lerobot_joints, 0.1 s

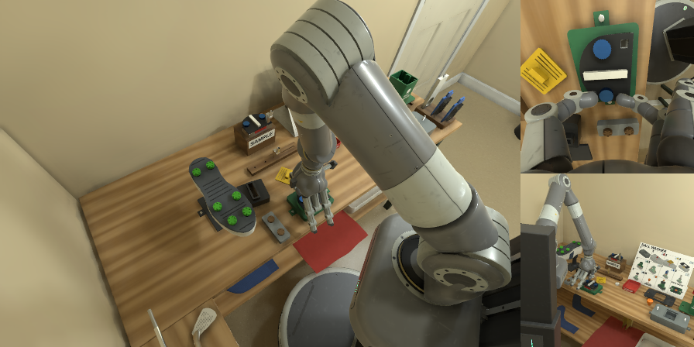R joints -3 46 -36 134 69 29 109, 375 -188 51, 0 0 -100, -82 58 -1, 28, tips 0 -27 158, 30 117 164, 0 25 160, -30 113 167. Torso joints 845. Base. Camera 271 315 875, 28 -52 -81, -88 -48 0
{"j1.pos": -3.2, "j2.pos": 45.6, "j3.pos": -35.6, "j4.pos": 133.7, "j5.pos": 69.2, "j6.pos": 29.1, "j7.pos": 109.4, "grip.pos": 19, "thumb_x.pos": 0.0, "thumb_y.pos": -27.1, "thumb_z.pos": 158.1, "index_x.pos": 30.3, "index_y.pos": 116.8, "index_z.pos": 163.9, "middle_x.pos": 0.0, "middle_y.pos": 24.6, "middle_z.pos": 160.3, "ring_x.pos": -30.3, "ring_y.pos": 113.1, "ring_z.pos": 166.7, "t1.pos": 845.0, "forward.pos": 0.0, "left.pos": 0.0, "turn_left.pos": 0.0}

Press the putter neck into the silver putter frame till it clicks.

{"j1.pos": -3.2, "j2.pos": 45.6, "j3.pos": -35.6, "j4.pos": 133.7, "j5.pos": 69.2, "j6.pos": 29.1, "j7.pos": 109.3, "grip.pos": 19, "thumb_x.pos": 0.0, "thumb_y.pos": -27.6, "thumb_z.pos": 157.8, "index_x.pos": 30.3, "index_y.pos": 122.2, "index_z.pos": 159.0, "middle_x.pos": 0.0, "middle_y.pos": 25.4, "middle_z.pos": 160.2, "ring_x.pos": -30.3, "ring_y.pos": 119.1, "ring_z.pos": 161.8, "t1.pos": 845.0, "forward.pos": -0.2, "left.pos": 0.0, "turn_left.pos": 0.0}
